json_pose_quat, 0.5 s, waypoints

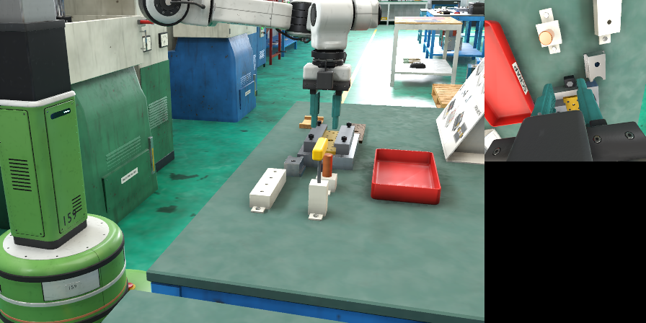R 759 -133 127, -1 0 -100, -100 -2 1, 34. Base. Camera 911 -1238 398, -28 91 -31, 96 29 -1
{"arm": {"position": [0.759, -0.133, 0.127], "rotation": [0.001, 0.716, -0.698, -0.003], "gripper": 0.034}, "base": [0.000, 0.000, 0.000]}

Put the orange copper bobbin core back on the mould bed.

{"arm": {"position": [0.776, -0.200, 0.101], "rotation": [0.001, 0.716, -0.699, 0.000]}}
